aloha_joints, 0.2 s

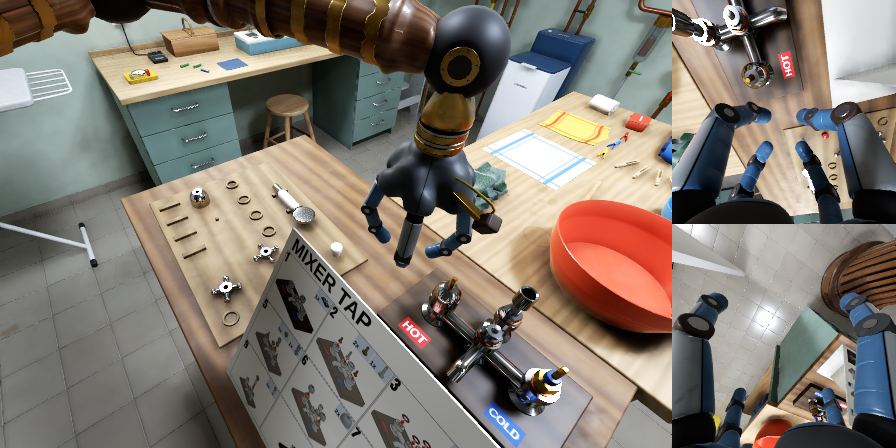R joints -37 104 81 117 74 92 8, 557 -415 324, 0 0 -100, 0 100 0, 195, tips 0 -110 179, 109 0 179, 0 109 179, -109 0 179. L joints 52 96 -95 100 -86 84 -90, 703 298 184, 1 0 -100, -73 -69 0, 57, tips 0 38 178, 38 0 179, 0 -38 179, -39 0 179. Torso joints 351. Base. Camera 439 43 569, 32 62 -71, 91 -41 4
[0.914, 1.671, -1.659, 1.743, -1.495, 1.458, -1.563, 0.29, 0.000, 0.038, 0.178, 0.038, 0.000, 0.179, 0.000, -0.038, 0.179, -0.039, 0.000, 0.179, -0.642, 1.812, 1.406, 2.041, 1.284, 1.604, 0.147, 1.00, 0.000, -0.110, 0.179, 0.109, 0.000, 0.179, 0.000, 0.109, 0.179, -0.109, 0.000, 0.179, 0.351, 0.000, 0.000, 0.000]

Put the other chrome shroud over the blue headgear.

[1.021, 1.681, -1.658, 1.812, -1.483, 1.461, -1.523, 0.29, 0.000, 0.038, 0.178, 0.039, 0.000, 0.179, 0.000, -0.039, 0.179, -0.039, 0.000, 0.179, -0.641, 1.812, 1.407, 2.040, 1.285, 1.603, 0.147, 1.00, 0.000, -0.110, 0.179, 0.109, 0.000, 0.179, 0.000, 0.109, 0.179, -0.109, 0.000, 0.179, 0.351, 0.000, 0.000, 0.000]
